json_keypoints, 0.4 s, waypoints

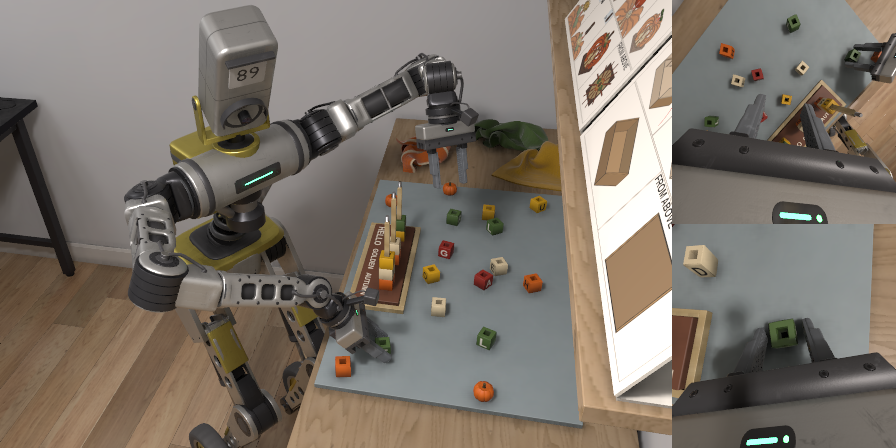R 482 9 33, 39 51 -77, 80 -61 0, 47. L 409 275 276, 34 -16 -93, -42 -91 0, 47. Base. Camera 1155 -653 1027, -62 51 -59, 66 75 -4
{"right": {"points": [436.0, -52.9, 124.5, 455.8, 28.9, 32.7, 509.2, -11.8, 32.4]}, "left": {"points": [367.8, 294.6, 386.8, 394.9, 244.9, 275.8, 423.0, 305.8, 275.6]}, "base": [0.0, 0.0, 0.000]}

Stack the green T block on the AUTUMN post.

{"right": {"points": [436.3, -52.7, 125.0, 472.0, 16.2, 32.5, 493.6, -0.3, 32.5]}, "left": {"points": [367.7, 294.7, 386.8, 394.8, 244.9, 275.8, 423.0, 305.9, 275.7]}}
